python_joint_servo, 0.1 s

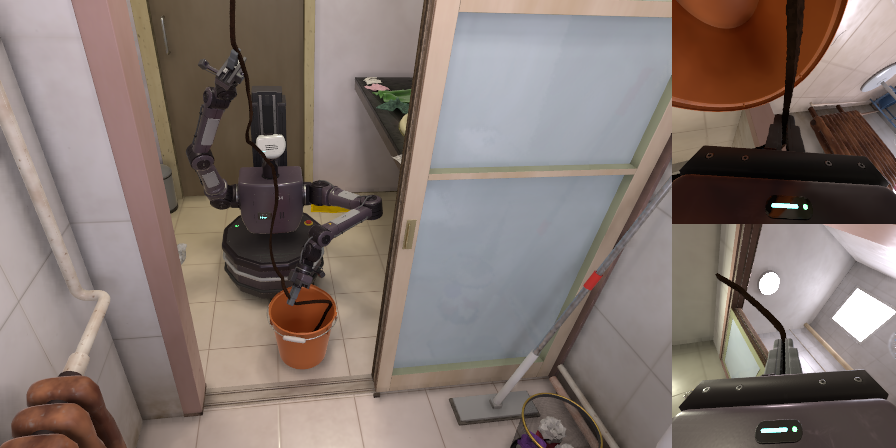R joints 152 12 -71 38 -24 -16 -38, 464 -79 1247, 67 25 70, 71 -49 -50, 4. L joints 104 45 -103 107 -45 -10 76, 593 61 350, 55 -42 -72, 83 36 43, 5. Torso joints 31. Camera 1818 22 1556, -82 13 -56, 13 99 4
right.servo_j([2.654, 0.210, -1.231, 0.670, -0.418, -0.282, -0.666])
right.gripper.move(0.004)
left.servo_j([1.818, 0.790, -1.790, 1.874, -0.779, -0.175, 1.323])
left.gripper.move(0.005)
torso.move(0.031)

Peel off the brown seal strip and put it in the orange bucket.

right.servo_j([2.673, 0.154, -1.235, 0.560, -0.385, -0.241, -0.690])
right.gripper.move(0.000)
left.servo_j([1.795, 0.838, -1.768, 1.903, -0.723, -0.175, 1.338])
left.gripper.move(0.007)
